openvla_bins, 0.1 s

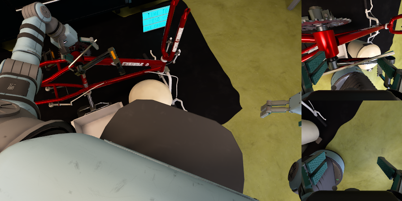R 475 66 593, 0 43 90, 94 32 -15, 120. L -295 -208 728, 29 29 91, 91 -37 -18, 120. Camera 1192, 0 -43 -90

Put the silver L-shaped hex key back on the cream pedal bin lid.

128 128 128 128 128 128 255 128 128 128 128 128 128 255
